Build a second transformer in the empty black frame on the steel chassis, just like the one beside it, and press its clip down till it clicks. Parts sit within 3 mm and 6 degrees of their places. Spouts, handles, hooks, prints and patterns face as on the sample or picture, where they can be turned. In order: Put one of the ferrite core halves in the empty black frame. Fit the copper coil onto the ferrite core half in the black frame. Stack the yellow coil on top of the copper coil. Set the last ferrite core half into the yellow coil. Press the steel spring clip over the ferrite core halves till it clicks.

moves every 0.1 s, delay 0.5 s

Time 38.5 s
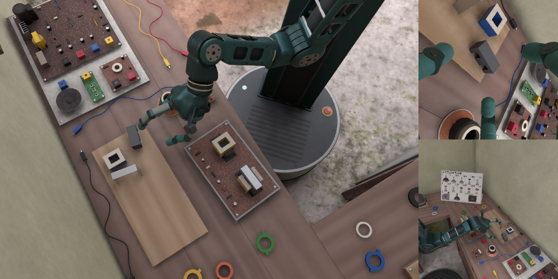C572 R461710330427563473440461570081t500451653i542524653m458524653e555687375

hold
hold
hold
R496509498
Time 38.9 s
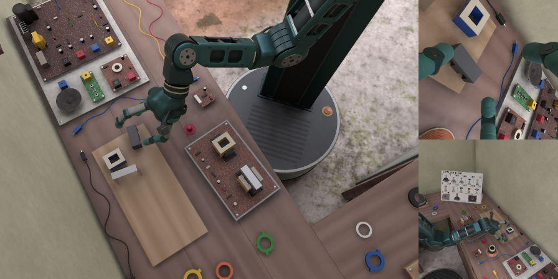C572 R453712331427563474442461571081t500451653i542524653m458524653e547685374

R492519497
R490524496
R489525496
R491521497
R494514498
R497507499
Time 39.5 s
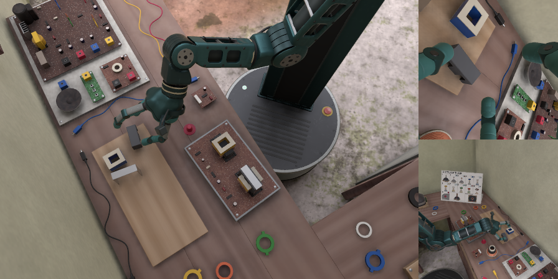C572 R451716330427563474442461571081t500451653i542524653m458524653e546685373

hold
hold
hold
Rt500506500i495497500m505497500
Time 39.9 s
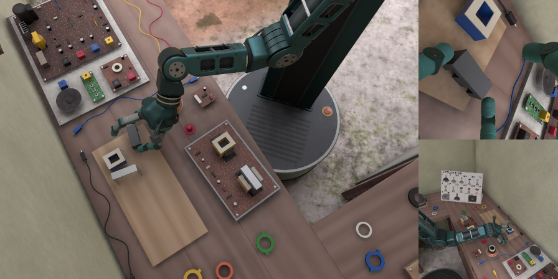C572 R448724329427563474442461571081t500451653i542524653m458525653e543684373

Rt500511500i490494500m510494500
Rt500512500i490494500m511494500
Rt500506499i491495498m508495498
Rt500516495i481489492m521488492
Rt500526491i472484486m533481485
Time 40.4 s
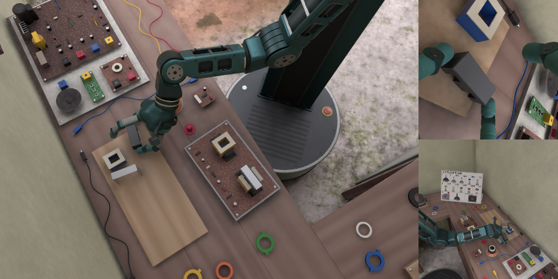C572 R447725329427563474442461571079t500452653i541524653m458524653e543683372

R501495499t500527490
R504487499t500525492i490494496m530483488
R512479499500499500500t500521493i504502503m527484489
R524474497500497500500t500518494i509505506m524486491
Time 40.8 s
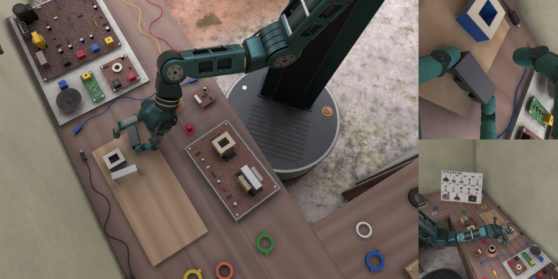C572 R447725329427563474442461571063t500458653i530518652m463521653e543683372

R536474495500495500500t500516496i510506506m521488493
R545478494500494500500t500515497m519489494
R550482494500492500500t500515496i504502501
R552485493500491500500t500516496i501500500
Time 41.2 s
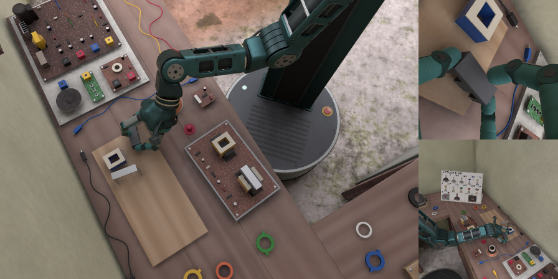C572 R449720328427563474441461571044t500459652i508504642m464521652e545684373

R552488494500491500500t500517496i499499499m520488494
R553490493500491500500t500518495i497498498m522487492
R551492493500492500500t500519495
R549494493500493500500
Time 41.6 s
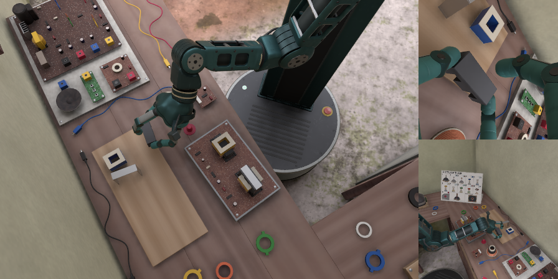C572 R468711326430563468435461565052t500458652i517510648m464521652e557688375

R544497494499494500500
R537500495499496500500
R527503497500498500500
R517505498
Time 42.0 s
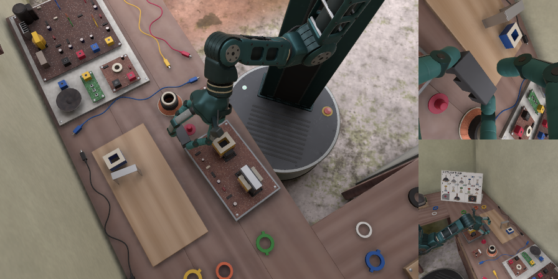C572 R488706323434563460428461557051t500458652i516509646m464521652e571690379

R509505499i501500501
R504503500
hold
R500500500
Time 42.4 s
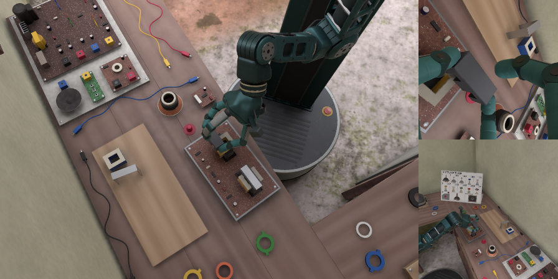C572 R505705321436563455424461552050t500458652i515508645m464521652e583689385

hold
R500501500500499499500t500517495m521487493
R500502500499499499500
R500503501499500499500
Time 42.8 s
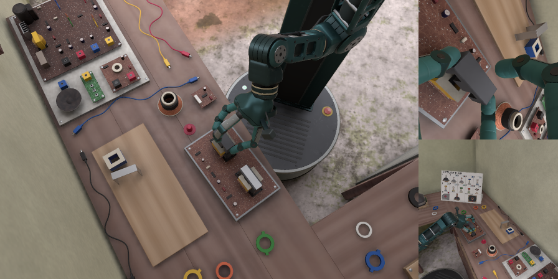C572 R509707321437563455424461552050t500458652i515509646m464521652e585689387

R500504501
R501504500
R501505500
R500505500
R500504500
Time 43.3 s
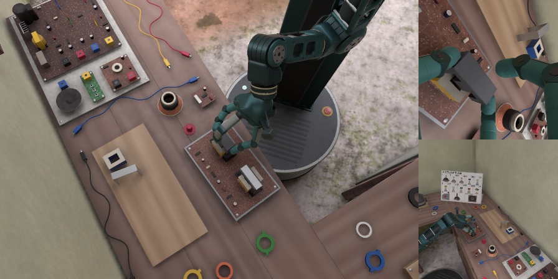C572 R509708321438563454423462552050t500458652i515509646m464521652e585689387

R500504500
R500505500
R500505501
R500504501i501500500m520487493
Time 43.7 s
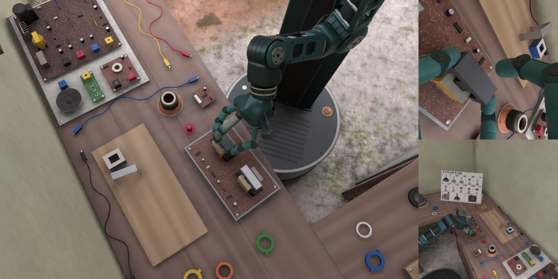C572 R509710321438563454423462552050t500458652i515509646m464521652e586689387

R500504500
R500504500m520487493
R500503500m521486493
Rt500518495i499499499m521486492
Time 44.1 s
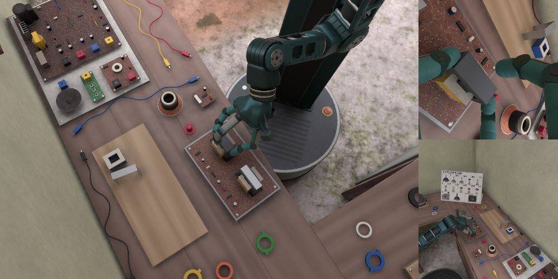C572 R509713321438563454423462552050t500458652i515509646m464521652e586689387

Rm522486492
Rm522486492
Rt500519495m522486492
Rt500510498m511493497
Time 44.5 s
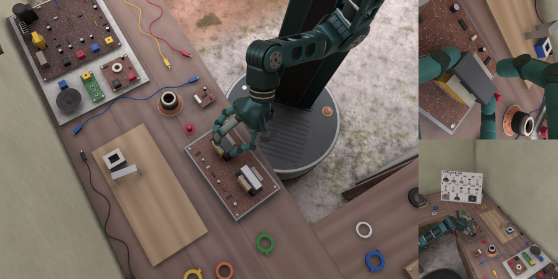C572 R509714321438563454423462552051t500458652i516509646m464521652e587688388

Rt500499500m501500500
R500501500i501501500m499500500
Rt500499500i502501500m499501500
R500501499t500499500i503502501m499501500
R500500499t500498500i503502501m498501500
R499496500t500491500i515509504m493504500
R497489500t500487500i523513505m489506500
R492482498500502500500t500492500i522513505m493504500
R486477494500506499500t500499500m499501500
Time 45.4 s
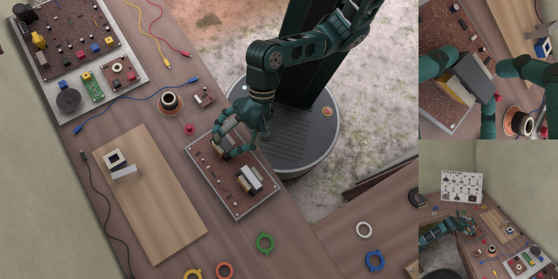C572 R509714321438563454423462552054t500456652i516509646m462522652e587689388

R481476491501510499500t500504500i507504501
R479478490501514499500i504502500
R480481491501517499500
R482483491501519498500
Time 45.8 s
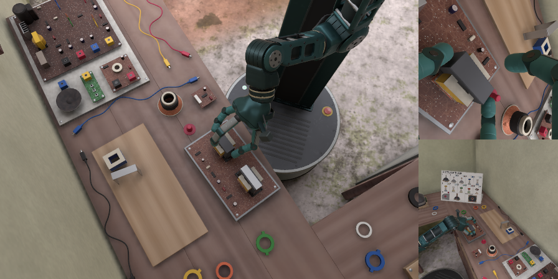C572 R507710320437563455424462553084t500445652i537521651m454527652e584689386

R483485491500519498500
R483486492500518498500
R483487492501518498500
R483487492501518499500
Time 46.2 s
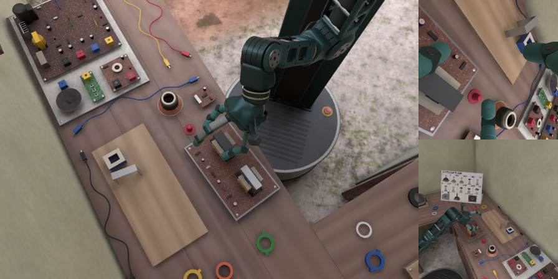C572 R499700317431565469435463566086t500448652i544525652m455526652e573690380

R484488492500518499500
R484489492499518498500
R484489492500518498500
R484489492500518498500
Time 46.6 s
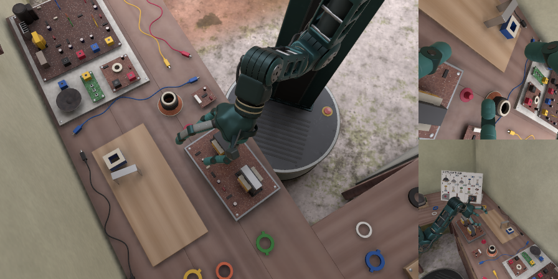C572 R491694314427568490454464581086t500448652i544526652m455526652e564688370

R484489492500518498500
R484489492499518499500
R484489493499518499500
R484490493499518498500
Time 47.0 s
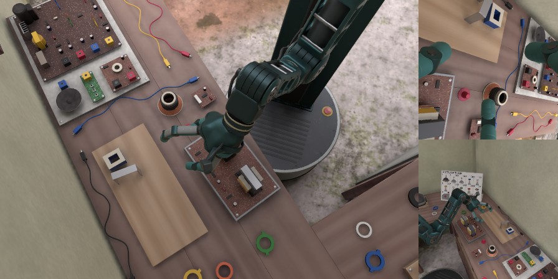C572 R485690311428569507474465590086t500449652i544526652m455526652e555685359

R483490492499518498500
R482489492499517499500
R482489492499517499500
R482490492499518499500
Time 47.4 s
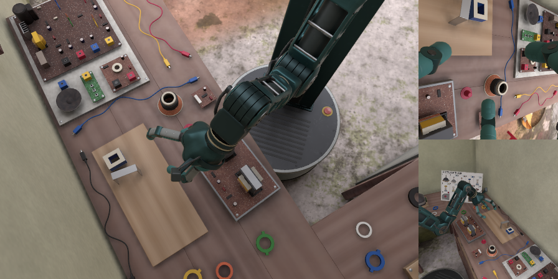C572 R477685308436571528502465594086t500449652i544526652m455526652e548679348

R481489492499518499500
R479489492498518499500
R478489491498517499500
R477489491498517499500
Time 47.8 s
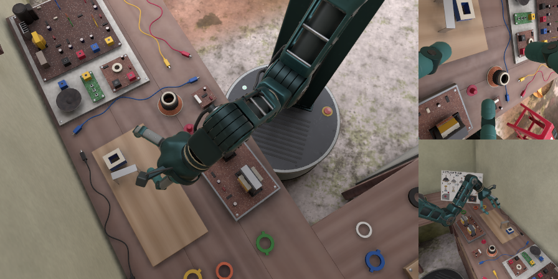C572 R470680305447573543526466590086t500449652i544526652m455526652e539670338

R477489491498516499500
R478491492499514499500
R479494494499510500500
R481499496
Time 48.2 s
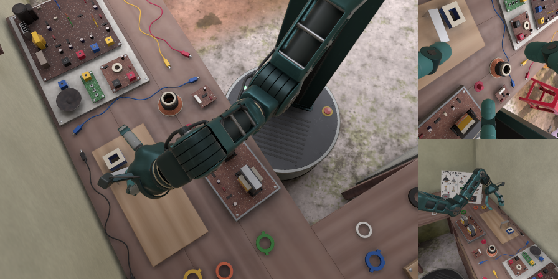C572 R463676302460575553547467582086t500449652i544526652m455526652e530657329

R486501497499501500500
R494501498
hold
hold
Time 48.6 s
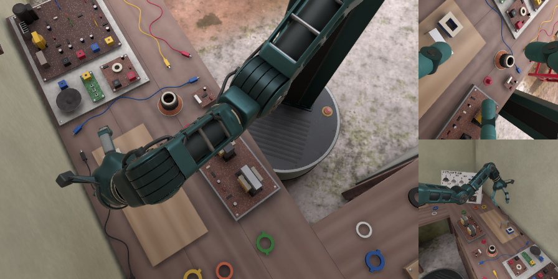C572 R452672299475576560565467569086t500448652i544526652m455526652e521639323

R500500500
hold
hold
R500502500
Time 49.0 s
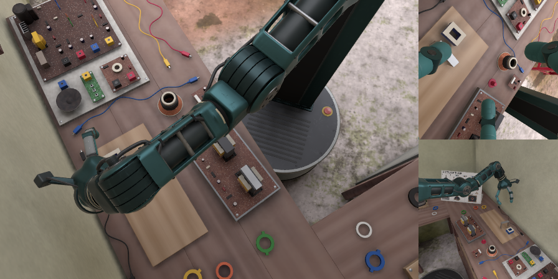C572 R449672298476577559566468568086t500449652i544526652m455526652e519634322

R500507500e500507500
R500514500e500515500
R500520500e500521500
R500525500e501523500
R500526500e501523500
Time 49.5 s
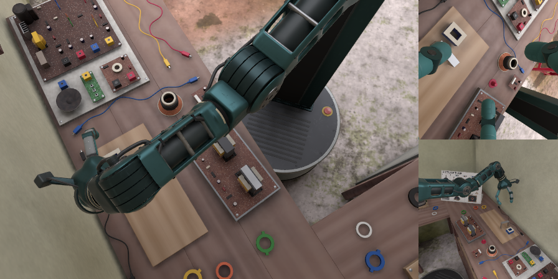C572 R449673298476577559566468568086t500449652i544526652m455526652e519635323

R500525500e501523500
R500523500e500523500
R500521500e500522500
R500521500e500522500
